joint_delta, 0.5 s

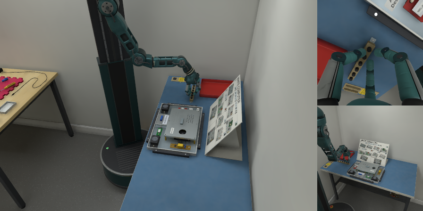R joints -75 16 71 -14 -49 -158, 217 437 63, 0 0 -100, -52 -86 0, 21, tips 0 -19 153, 16 9 152, -16 9 152. Torso joints 825. Base. Camera 1478 -144 1043, -76 21 -62, 30 95 -5

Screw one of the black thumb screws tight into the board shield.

R499506465510533488500t500499500i500500501m500500501 B500500500
